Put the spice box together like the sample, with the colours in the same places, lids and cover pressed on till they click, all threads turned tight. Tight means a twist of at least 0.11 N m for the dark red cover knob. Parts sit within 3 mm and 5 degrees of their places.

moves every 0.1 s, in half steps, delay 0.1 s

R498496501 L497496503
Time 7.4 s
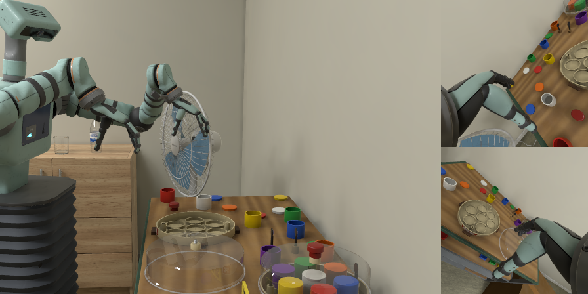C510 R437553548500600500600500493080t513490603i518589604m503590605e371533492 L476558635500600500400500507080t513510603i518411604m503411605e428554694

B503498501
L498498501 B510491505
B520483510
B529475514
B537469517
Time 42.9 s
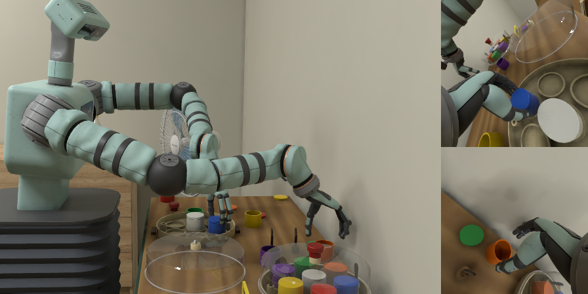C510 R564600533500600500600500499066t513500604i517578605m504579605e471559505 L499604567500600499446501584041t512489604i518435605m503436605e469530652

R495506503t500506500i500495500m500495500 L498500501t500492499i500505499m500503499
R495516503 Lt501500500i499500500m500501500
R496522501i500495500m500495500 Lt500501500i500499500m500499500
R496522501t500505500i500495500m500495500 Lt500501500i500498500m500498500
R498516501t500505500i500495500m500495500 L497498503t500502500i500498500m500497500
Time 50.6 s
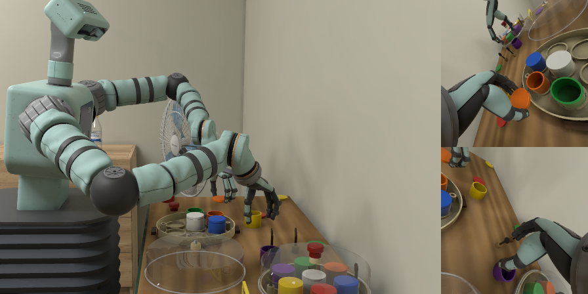C510 R527593529500600501577500564054t513506604i518572605m503573605e450560473 L500597592500600500436500576042t512488604i518434605m503433605e462523674

R523534452498482499500 L482504443500506500500e519504453
R510534478499488498500 L489514472
R502518494 L494510492498502499500
R498504501
R497496503498500499500 L498498501
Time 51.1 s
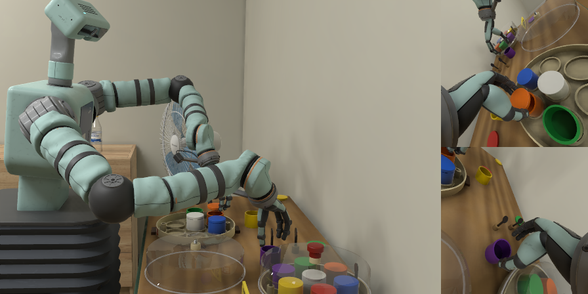C510 R531600522500600501570499572054t513506604i518572605m503573605e449563474 L498600583500600500438500579042t512488604i518434605m503433605e465525667

hold
Rt500498500i500503500m500502500
Rt500494500i500506500m500506500 L496504501t503486498
Ri500506500 L495510503
L495514505
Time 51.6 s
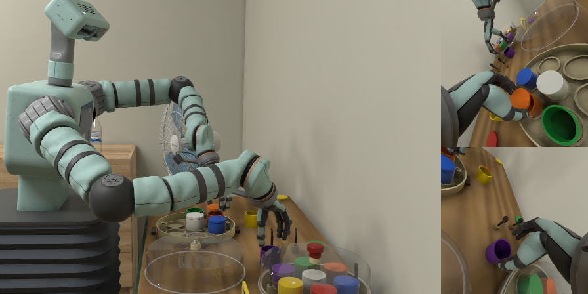C510 R531600522500600500570500572062t512502605i518577605m503577606e449563474 L498601583500600500438500579042t513488604i518434605m503433605e465526667

L497514503
L498510501
L498506501
hold
hold
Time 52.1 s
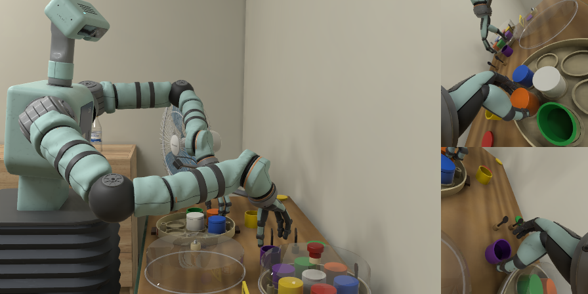C510 R531600522500600500570500572065t512500604i518578605m503579605e449563474 L497604583500600500438500579042t513488604i518434605m503434605e466529667

hold
hold
hold
R499496504
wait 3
R496508501t500505500i500494500m500495500 L498500501t500493499i500506499
R495518503 Lt500501500i500501500
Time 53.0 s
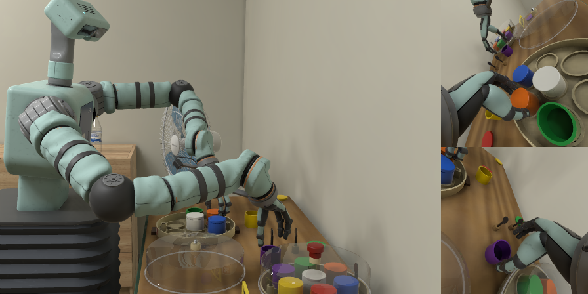C510 R530601522500600500570500572064t512501604i518578605m503578605e449564474 L497604583500600500438500579042t513488604i518434605m503434605e466529667

R496522501t500505500i500494500 Li500499500m500499500
R498522501t500505500i500494500m500495500 Lt500501500i500498500m500498500
R497518503t500505500i500494500m500495500 L497498503t500502500i500498500m500497500
R498510501i500495500m500495500 L497494503t500503500i500497500m500496500
R498502501t500504500i500495500m500495500 L498490501t500505500i500495500m500496500
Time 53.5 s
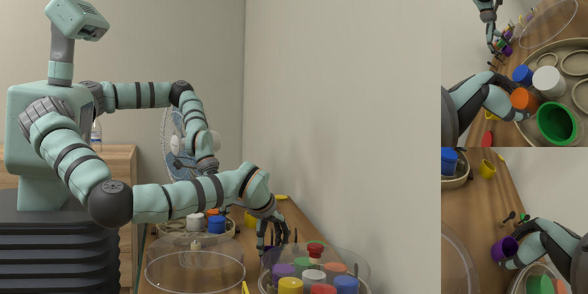C510 R530607522500600500570500572048t513508605i518568605m503570606e449567475 L497604584500600500438500579047t513491604i518431605m503431605e465529667

Rt500504500i500495500m500495500 L498486501t500503500i500496500
Rt500499500i500495500m500495500 L498482501m500498500
Rt500499500i500501500m500494500 L499478502
Rm500494500 L512472503500498500500
R498492501t500501500i500499500m500499500 L529470506
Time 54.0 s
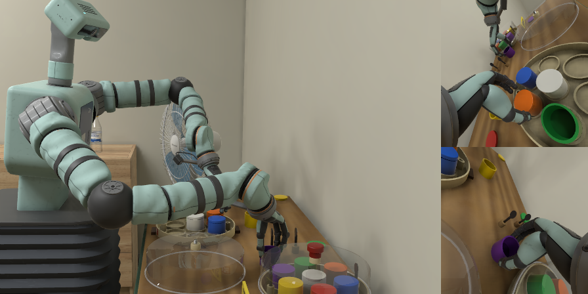C510 R530607522500600500570500572045t512507604i518566605m503564606e449567475 L499599584500600500438500578054t513494604i518427605m503428605e465525667

R498472501t501509500i500494500m500499499 L557478513500494500500
R494448507500496500500t501516499i500490499m500497499 L578488517500490500500
R480426520500490500500t501519498i500489498m501495498 L588496520500490500500
R464414534500486500500m501494498 L584504519498490499500
R447426552500482500500t501518497i499488498m501492498 L560514514499492498500
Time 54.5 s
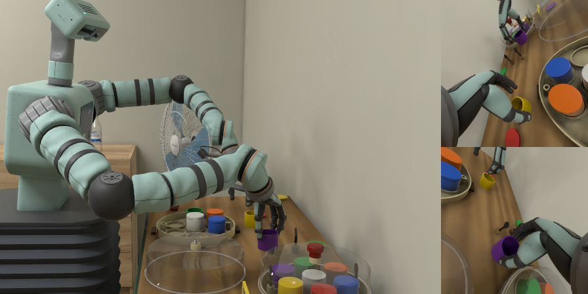C510 R526593526501600500565500576041t513510605i518564605m504564605e449559472 L520597588499600500432499573054t513494604i518427605m503428605e467527663

R432448567499478502500 L535518509
R424470575499476502500 L515512506501498498500
R419486578502476501500
R419494578502476501500
R418496580501474502500
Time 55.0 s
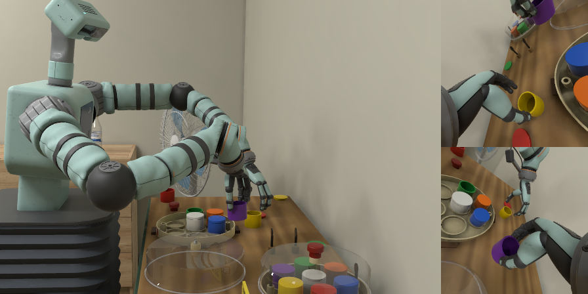C510 R506586546501600500547500588041t513510604i518564605m504564605e450557471 L525600589500600500430500572054t513494604i518427605m503428605e467530661

R420496582501474502500e518518524
R420498580499474502500e523520531
R418496580499474502500
R418498580502476501500
R421504578502476501500
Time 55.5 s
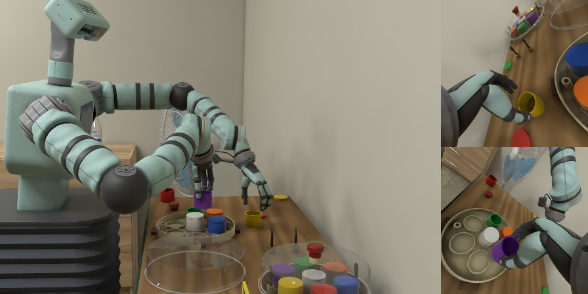C510 R485586567501600500525500597041t513510604i518564605m504564605e456561479 L525600589500600500430500572054t513494604i518427605m503428605e467530661

R424516573499478502500
R436538561499482502500
R452556547502484501500e494560538
R472558526502488501500
R487550509t500515498i500490498m500494499
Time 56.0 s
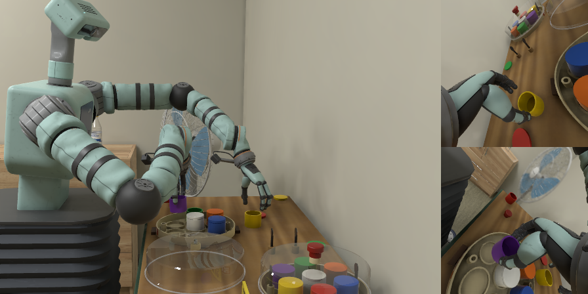C510 R470597582500600500509500600041t513510604i518564605m504564605e458572489 L525600589500600500430500572054t513494604i518427605m503428605e467530661

R495528503500498500500t500513499i500492499m500495499
R498506501
hold
hold
hold
hold
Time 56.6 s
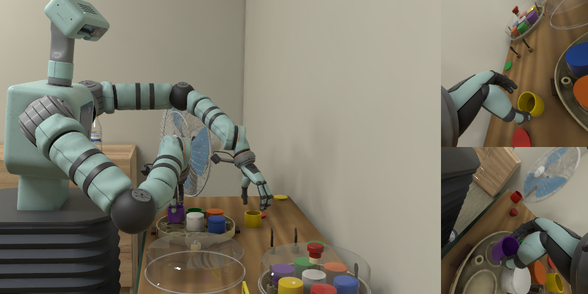C510 R470601582500600500508500600042t512509605i518564606m504564605e456575490 L525600589500600500430500572054t513494604i518427605m503428605e467530661

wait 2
R498506499501500504500 Lt500505500i500495500m500494501
R496514499502500509500 Lt500506500i500494500
R496516499502500509500 Lm500494500
R498516499
R498512499499500502500
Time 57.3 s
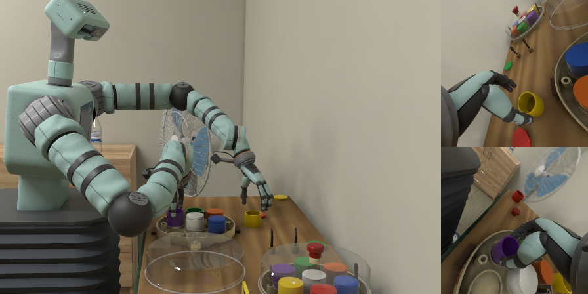C510 R469605582494600501508500600042t512509605i518564606m504564605e455576489 L525600589500600500430500572065t513499604i518422605m503422605e467530661

R498508501
hold
Rt502514498
Rt502516498i500491498
Rt502518498i499490498m500494499
Rt501514499i499492499m500495499 L497498503t500497500i500503500m500503500
R498500499t500505500i500497500m500498500 L496508501t500495500i500505500m500505500
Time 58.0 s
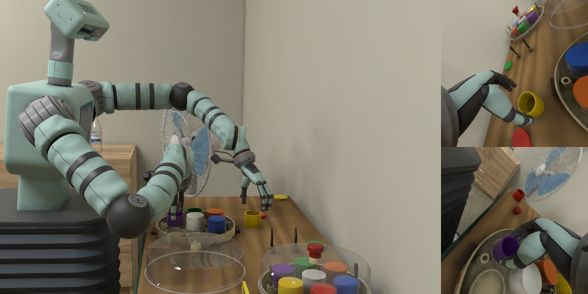C510 R470606582494600501508500600041t513509604i518563605m503563605e454577489 L525600589500600500430500572066t513500604i518421605m503421605e467530661

R498502499t500499500i500501500m500501500 L494518498t500495500m500505500
Rt500499500i500502500m500502500 L496522501t500495500i500505500m500505500
R498500501t500498500i500502500m500502500 L498522501t500495500i500505500m500505500
R498496501t500498500i500502500m500503500 L498516501t500495500i500505500m500505500
R498494499t500495500i500507500m500507500 L498510501t500495500i500505500m500505500
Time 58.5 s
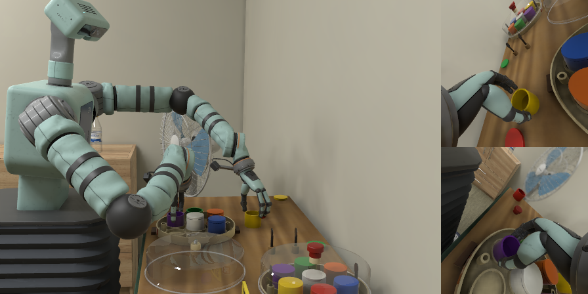C510 R470607582494600501508500600046t513506605i518566606m503566605e454577489 L525606589500600500430500572050t513492604i518430605m503429605e467534660

R498490499t500490500i500513500m500513500 L498504499t500495500i500505500m500505500
R498486501t500493500 Lt500495500i500505500m500505500
R498480501t500497500 Lt500501500i499500500m500505500
R500476500500502500500 Lt500501500m500505500
R511466490500506500500 Lt500497500i500503500m500501500
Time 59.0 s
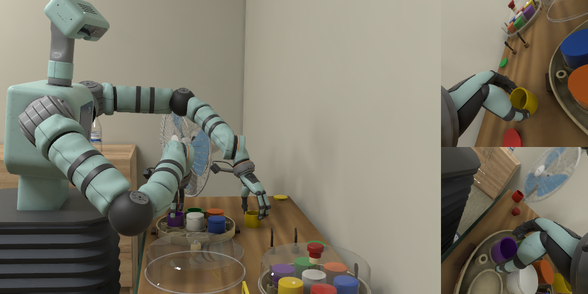C510 R470603582494600500508500600066t513499605i518578606m503578606e455575489 L525607589500600500430500572044t513491604i517432605m503435605e467535660

R522460479500512500500e505476483 Lt501488499i500507499m500501499
R538462465499522498500e497476474 Lt501482498i500511499m500503499
R550466453499530498500 L496498501t501482497i500510498m500504499
R552472452499534498500 Lt501482497i500512498m500506499
R549480455499534498500
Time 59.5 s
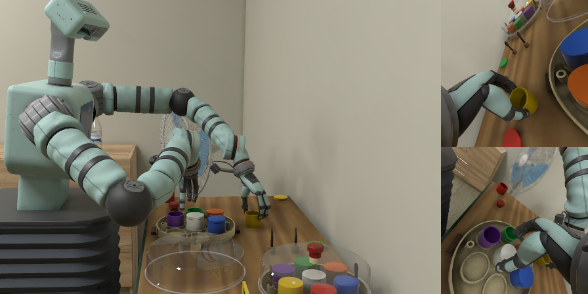C510 R481594571495600501530500595066t513500605i518579606m503579605e454567481 L525607589500600500430500572041t512488604i518434605m503435605e467535660

R546484459499534498500
R544484460499536498500 Li499512498
R544484460497536497500
R544486458497536497500 L496492501
R546486459499534498500 L494474500e499482502
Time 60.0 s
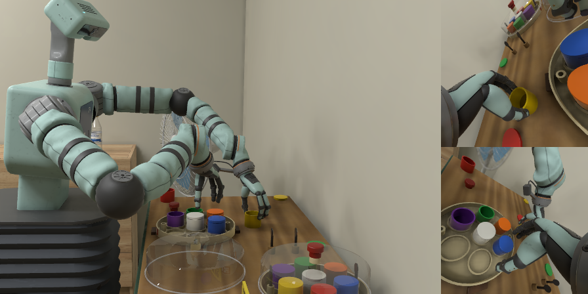C510 R493591561497600501558501582066t513500605i518579606m503579605e452562476 L524607589500600500430500572041t512488604i518434605m503435605e467535660

R549484457499534496500 L488452497e499466504
R552482454499534496500 L470434490e495448509
R553484450499534498500 L447426480
R547486457499526498500 L427436470
R536486468499516498500 L414448464
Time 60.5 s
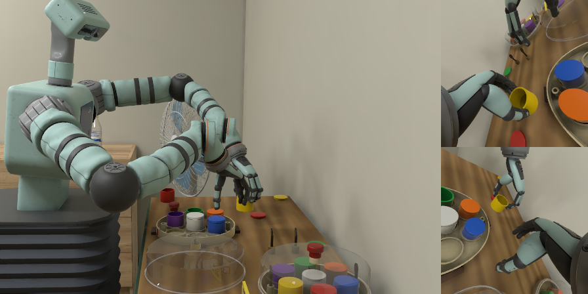C510 R508587547499600501581500559066t513500605i518579606m503579605e450558472 L516593585501600500430500572041t512488604i518434605m503435605e466523662

R519490484 L409462463
R503496497498502499500 L405472462
R498498501 L403480459
L403488459
L403504459
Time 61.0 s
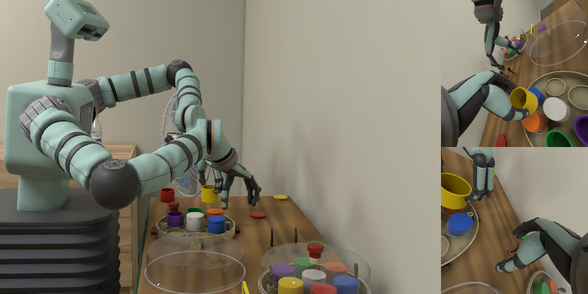C510 R512586544500600500584500555066t513500605i518579606m503579605e451556472 L489585573501600500430500572041t512488604i518434605m503435605e465511658

L409522463
L429544471
L449562480
L469560492e511550476
L486546498
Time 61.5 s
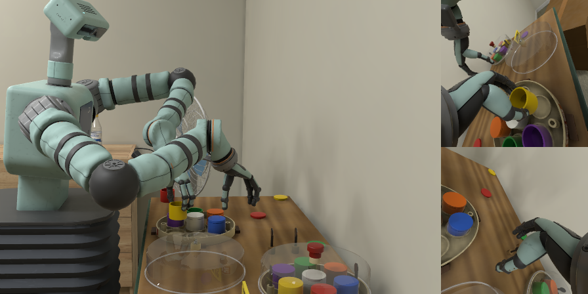C510 R512586544500600500584500555066t513500605i518579606m503579605e451556472 L472598565500600500430500572041t512488604i518434605m503435605e468521648

L494524500
L498506501
hold
hold
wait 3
L499496504
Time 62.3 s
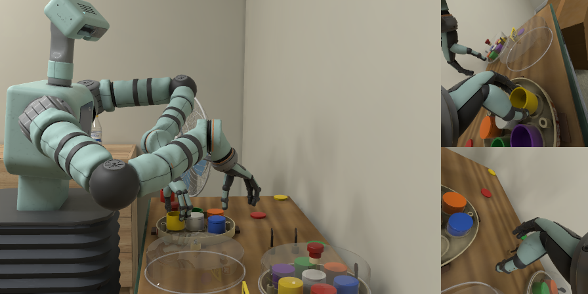C510 R512586544500600500584500555066t513500605i518579606m503579605e451556472 L471601565500600500430500572041t512488604i518434605m503435605e469524647

hold
hold
hold
L498506501
L498516501
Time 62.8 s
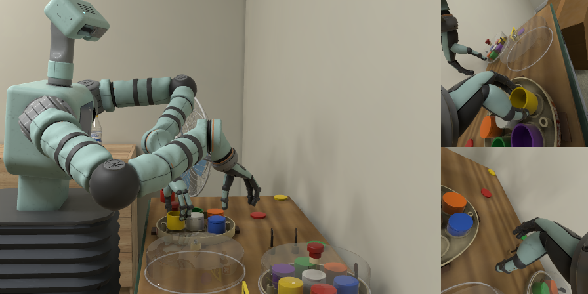C510 R512586544500600500584500555066t513500605i518579606m503579605e451556472 L472602565500600500430500572041t512488604i518434605m503435605e469524648

L496520501
L496518501
L498512501
L498508501
hold
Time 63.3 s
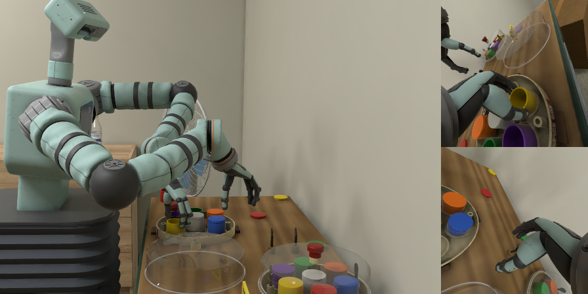C510 R512586544500600500584500555066t513500605i518579606m503579605e451556472 L471607565500600500430500572041t512488604i518434605m503435605e469529647

hold
L499502502t501487498i500509499m501504499
Lt500496500i500503500m500502500
Lt500501500i500499500m500499500
L498500501t500501500i500498500m500498500
L498498501t500501500i500498500m500498500
Lt500502500i500498500m500497500
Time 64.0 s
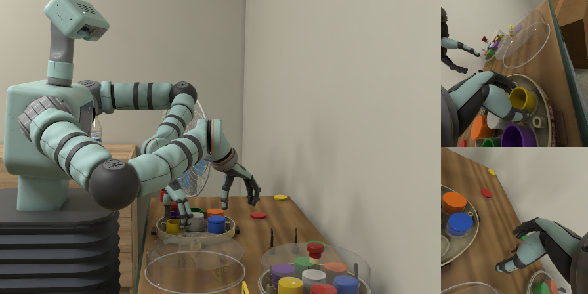C510 R512586544500600500584500555066t513500605i518579606m503579605e451556472 L471607565500600500430500572045t512490604i518432605m503433605e469529647

L497490503t500505500i500495500m500494500
L497484503t500510500i500490500m500488500
L498480501t500511500i500489500m500488500
L499476502
L509466513t501504500
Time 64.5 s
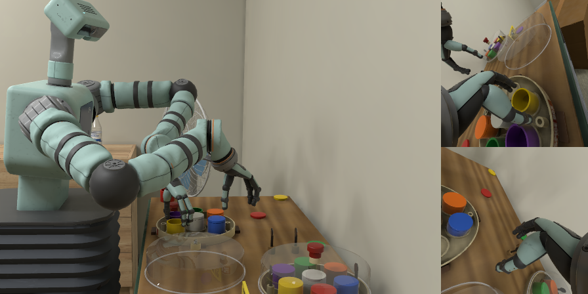C510 R512586544500600500584500555066t513500605i518579606m503579605e451556472 L472603565500600500430500572068t512501605i518420605m503421605e469526648

L520458526
L541460548e489462549
L558466568500498500500e484460568
L567476576e481472571
R497494505 L568482578500498500500e479478563
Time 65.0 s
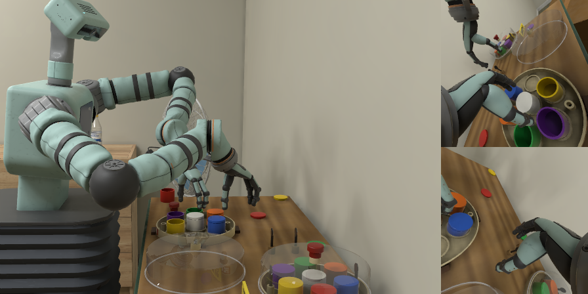C510 R512586544500600500584500555066t513500605i518579606m503579605e451556472 L483595577500600500430500571070t513502605i518420605m503420605e466518658

R490488514 L570486579500496500500
R481482530500498500500e515504514 L570488577
R467490560500494500500 L568492576500498500500
R457500584500492500500 L570492579500498500500
R450506594500488500500 L569492581500496500500
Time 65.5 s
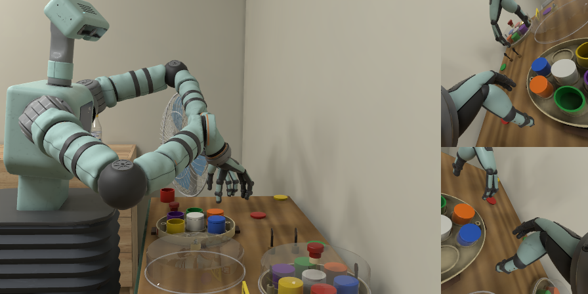C510 R507585554500600500582500557066t513500605i518579606m503579605e454557475 L503592599499600500428500570070t513502605i518420605m503420605e460513674

R447508598500486500500 L568492578
R447510598500486500500 L568492576501498498500
R447510596500486500500e535528571 L565496573
R447508596500484500500 L550502559
R447508596500484500500 L533508540
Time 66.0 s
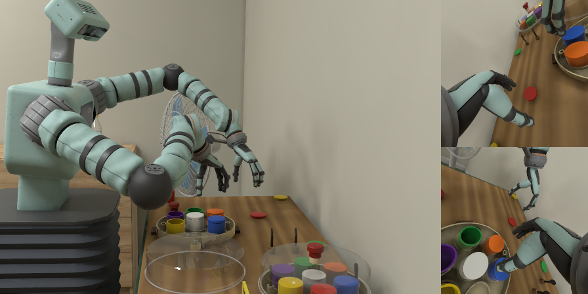C510 R492588583500600499573500569066t513500605i518579606m503579605e466563496 L523592621499600499427500568070t513502605i518420605m503420605e457518682

R445510595502484501500 L516506519
R446510593502482501500
R446508593502482501500
R448508594502484501500
R448510594500484500500e500516591
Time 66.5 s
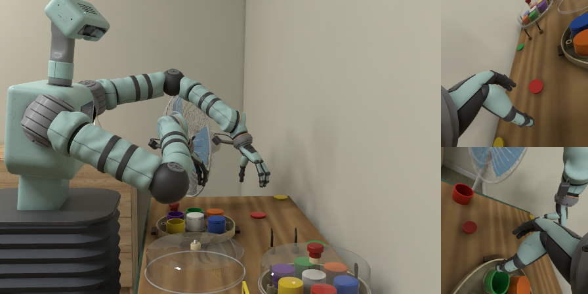C510 R477592610500600500561500579066t513500605i518579606m503579605e471567520 L525593623500600499427500568070t513502605i518420605m503420605e457520683

R448510594501484498500
R448510594502486499500
R448510594502486501500
R448512592502488501500
R452516586502490501500
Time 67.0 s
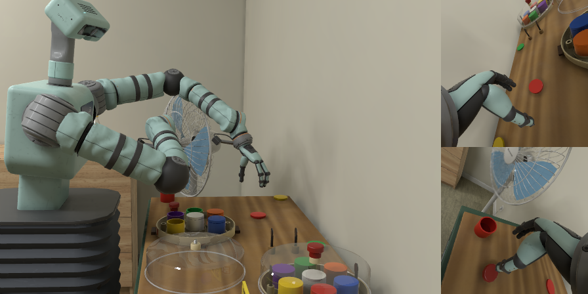C510 R463596637500600499549501587066t513500605i518579606m503579605e468568546 L525593624500600499427500568070t513502605i518420605m503420605e457520683

R463522567502492501500
R476524541
R490514516502498499500
R498502501
hold
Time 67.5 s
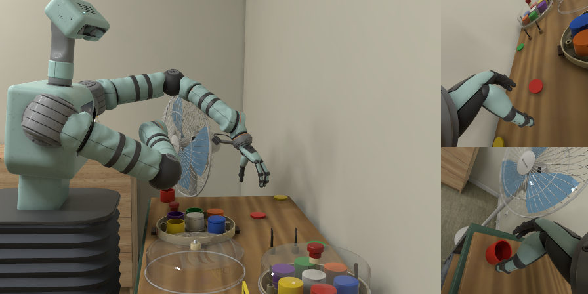C510 R457601648501600499546500589066t513500605i518579606m503579605e464570556 L525593624500600499427500568070t513502605i518420605m503420605e457520683

hold
hold
hold
R499496496 L497496495
L496496493
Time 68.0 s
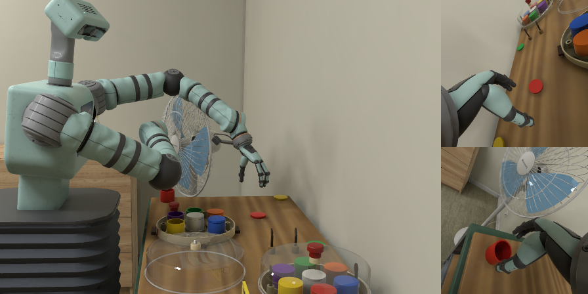C510 R457601648501600500546500589066t513500605i518579606m503579605e464570556 L525593623500600499427500568070t513502605i518420605m503420605e457520683

R499498496
hold
hold
hold
R497506497t500504500i500496500m500495500 L501492490
R495516497 L503492480
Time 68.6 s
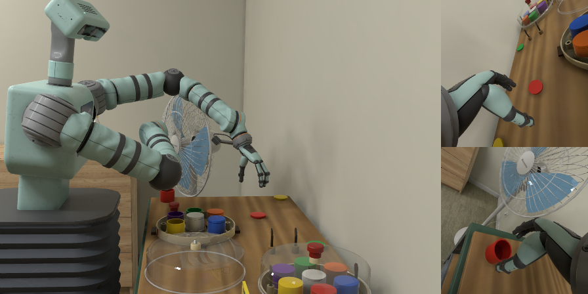C510 R457601647500600500546500589066t513500605i518579606m503579605e464570555 L525593623500600499427500568070t513502605i518420605m503420605e457520683

R495520497t500504500i500496500 L510508463502496501500
R497520497t500504500i500496500m500495500 L516528448
R499516498t500504500i500496500m500495500 L517544445501496498500
R499510498t500504500i500496500m500495500 L513552452501494498500e528528443
Rt500504500i500496500m500495500 L506546469
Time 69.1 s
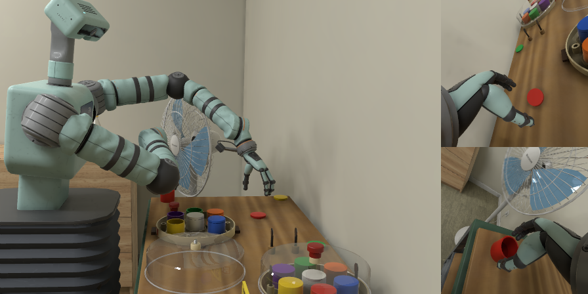C510 R457607647500600500546500589053t513506605i518572606m503571606e462573554 L529600611500600500425500566070t513502605i518420605m503420605e464524670

Rt500504500i500496500m500495500 L502534484501498498500
Rt500504500i500495500m500495500 L497518495
R498498499t500504500i500495500m500494500
Rt500499500i500495500m500499500
R499494498i500495500 L499496498
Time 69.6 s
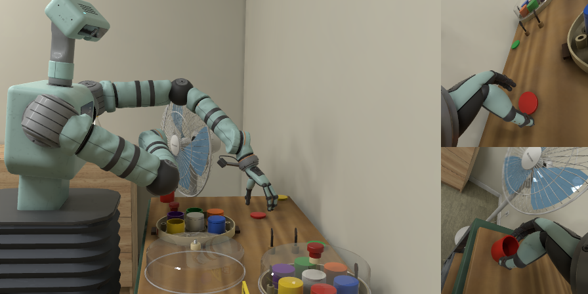C510 R457607647501600500546500589044t513509605i518566606m503565606e462573554 L530607609500600500424500565070t513502605i518420605m503420605e465527667

R500474494500502500500t500504500i500498500m500498499
R501454488500504500500t500513499i500495499m500495499
R509448467500510500500t501520497i499492498m500494498
R518452443500518500500i499491498
R523466421500524500500t501518497i499489498m500492498
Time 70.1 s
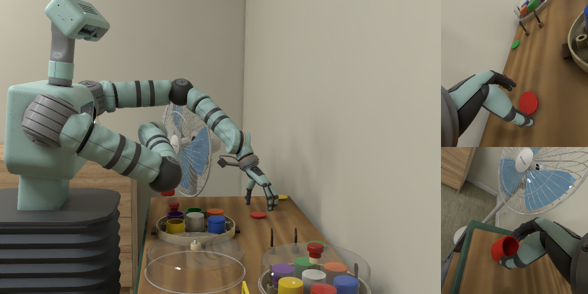C510 R459598642500600500551500586041t513510605i518565605m503565605e466570550 L530607609500600500424500565070t513502605i518420605m503420605e465527667

R527478406500528500500
R530482398500532500500
R530486398498534501500
R530486403498534501500
R530486404498536499500
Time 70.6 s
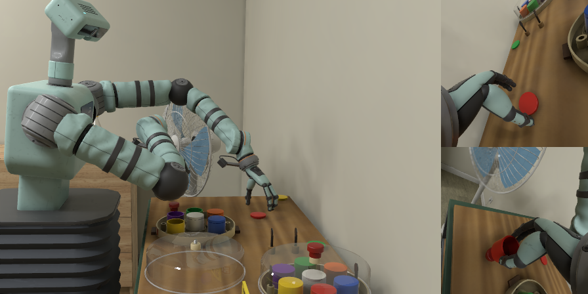C510 R467593616500600501573500568041t513511604i517564605m503564605e470570529 L530607608500600500424500565070t513502605i518420605m503420605e465527667

R530486404498536499500
R530486404498536501500
R527486406498536501500
R527486406498536499500e493480426
R530486403498536499500e486478422
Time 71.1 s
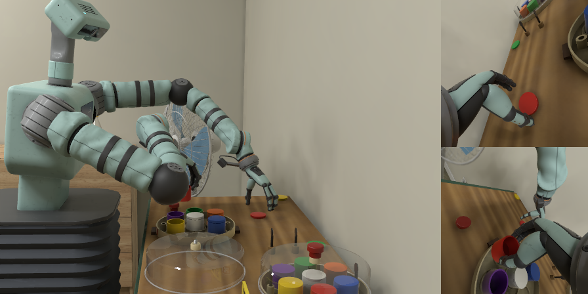C510 R475590593500600500590500543041t513510604i517564605m503564605e471566513 L530607608500600500424500565070t513502605i518420605m503420605e465527667

R531486401498536499500e483472417
R529494400500534500500e473480416
R529508406499532502500e463492422
R523532423498526501500e458512441
R515552446498520499500
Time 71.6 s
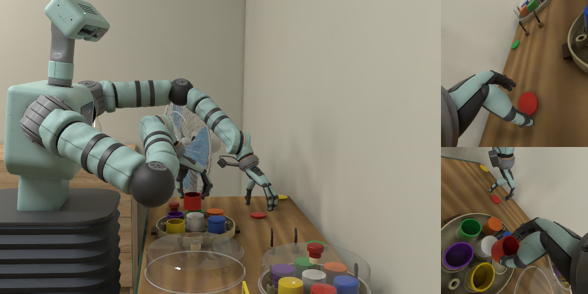C510 R484590564500600501600500509041t513510604i517564605m503564605e461562487 L530607608500600500424500565070t513502605i518420605m503420605e465527667

R508554471498514499500t499515498i500491499m501493499
R503546488498510499500t499513499i500492499m501494499
R499526498t499512499
hold
Rt501513499i500493499
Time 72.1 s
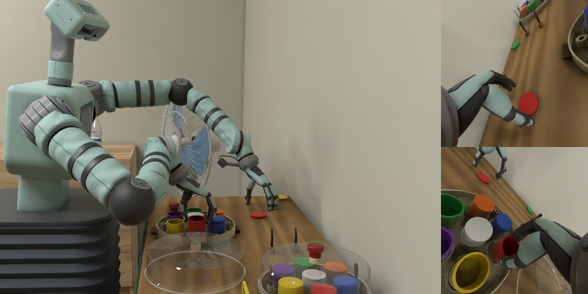C510 R486602558499600500600501500042t512510605i518564605m503564606e456568484 L530607608500600500424500565070t513502605i518420605m503420605e465527667

hold
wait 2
R497496503
L497498503
R499496504
L496496501
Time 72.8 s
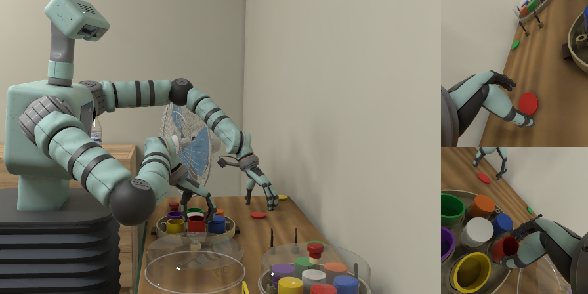C510 R486601559500600500600500500041t512510605i518564605m503564606e457568485 L530607608500600500424500565070t513502605i518420605m503420605e465527667

hold
hold
R498506499
R498514499
R498516499t502513499
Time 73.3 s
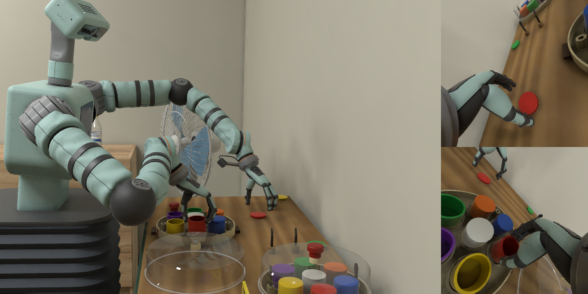C510 R486603559500600500600500500041t512510605i518564605m503564606e456569485 L530607608500600500424500565070t513502605i518420605m503420605e465527667

R498516499
R498512501
R498506501
hold
R498500499t501515498i499492499
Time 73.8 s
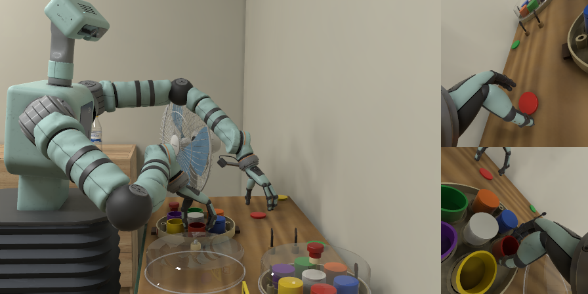C510 R486606559500600500600500500041t513510605i518564605m503564605e455571485 L530607608500600500424500565070t513502605i518420605m503420605e465527667

Rt501517497i499491498m500493498
Rt501519497i499490498
Rt501514498i500492499m500495499 L498500499t500497500i500503500m500503500
Rt500505500i500498500m500498500 L497508497t500495500i500505500m500505500
R498502499t500499500i500501500m500501500 L497518497i500505500m500505500
R498500499t500499500i500502500m500502500 L496524499t499496500i500505500m500505500
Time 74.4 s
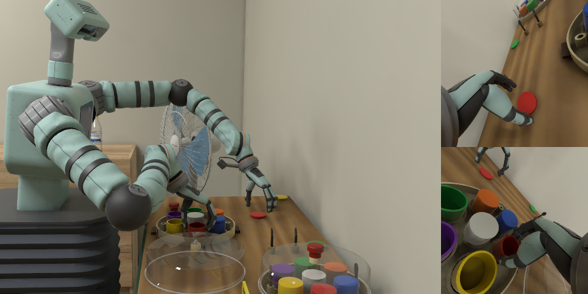C510 R486606559500600500600500500043t513509605i518565605m503564605e454571485 L530609608500600500424500565062t513498605i518424605m503424605e466529666

Rt500498500i500502500m500502500 L498524499t499496500i500505500m500505500
R498496501t500498500i500503500m500503500 L498518499t500496500i500505500m500505500
R498494501t500495500i500507500m500507500 L496512501t500496500i500505500m500505500
R498490501t500496500 Lt500496500i500505500m500505500
R498486501t499499500 L496502501t500496500i500505500m500505500
